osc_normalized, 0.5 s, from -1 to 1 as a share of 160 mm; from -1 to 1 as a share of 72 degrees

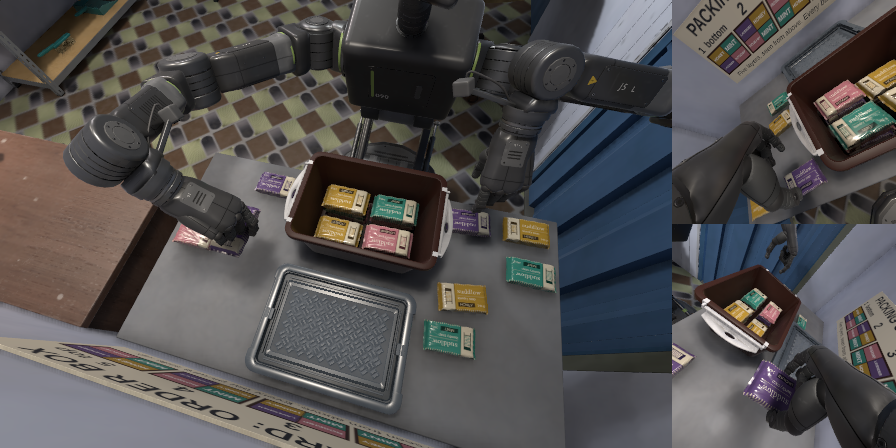R 617 -220 172, 1 -3 -100, 1 100 -3, 35, tips 15 12 124, 15 79 125, 6 45 63, -10 43 56, -22 42 51. L 418 199 155, -14 -2 -99, -98 -10 15, 38, tips 15 -10 124, 14 -83 125, 7 -43 74, -10 -40 66, -22 -39 59. Base. Camera 782 39 666, -40 -15 -90, -27 96 -4

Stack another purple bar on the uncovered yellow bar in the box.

[-0.258, 0.488, 0.073, -0.059, -0.062, 0.579, 0.58, 0.000, 0.000, 0.000, 0.000, 0.000, 0.000, 0.000, 0.000, 0.000, 0.000, 0.000, 0.000, 0.000, 0.000, 0.000, -0.032, 0.210, -0.504, 0.000, -0.006, 0.001, 0.21, 0.000, 0.000, 0.000, 0.000, 0.000, 0.000, 0.000, 0.000, 0.000, 0.000, 0.000, 0.000, 0.000, 0.000, 0.000, 0.000, 0.000, 0.000]
